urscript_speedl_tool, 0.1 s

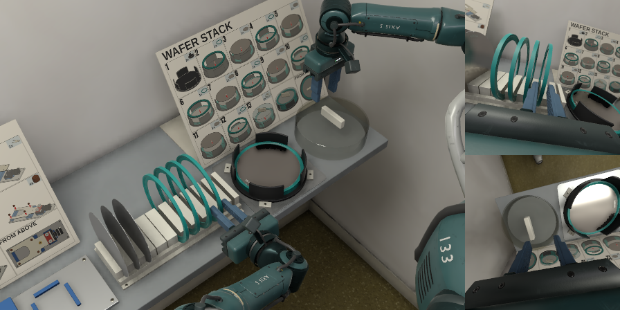R 193 879 986, -1 100 0, -78 -1 -62, 44. L -45 943 699, -61 12 78, 79 0 61, 18. Base. Camera 1920, -2 74 67, 100 2 0

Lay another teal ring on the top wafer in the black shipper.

speedl(in_tool([0.000, 0.000, 0.000, 0.00, 0.00, 0.00]), a=5) # right
rq_move(153) # right
speedl(in_tool([0.000, 0.000, 0.000, 0.00, 0.00, 0.00]), a=5) # left
rq_move(251) # left
set_base([0.000, 0.000, 0.00])
